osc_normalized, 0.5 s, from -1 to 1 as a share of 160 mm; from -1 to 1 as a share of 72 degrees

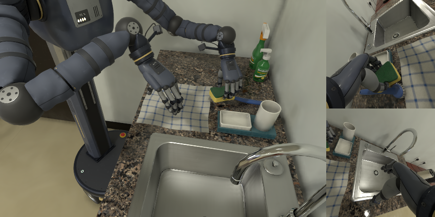R 508 -64 1138, 0 0 -100, 100 0 0, 96, tips 15 -12 123, 21 106 124, 4 106 125, -13 107 122, -28 104 102. L 591 237 1007, -1 0 -100, -75 66 0, 49, tips 16 -11 125, 21 -76 126, 4 -74 125, -13 -70 122, -27 -71 109. Base. Camera 806 -469 1589, -43 57 -70, 80 60 0

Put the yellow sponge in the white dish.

[0.000, 0.000, 0.000, 0.000, 0.000, 0.000, -1.00, 0.000, 0.000, 0.000, 0.000, 0.000, 0.000, 0.000, 0.000, 0.000, 0.000, 0.000, 0.000, 0.000, 0.000, 0.000, 0.507, -0.335, 0.014, -0.001, 0.002, -0.261, 0.29, 0.000, 0.000, 0.000, 0.000, 0.000, 0.000, 0.000, 0.000, 0.000, 0.000, 0.000, 0.000, 0.000, 0.000, 0.000, 0.000, 0.000, 0.000]
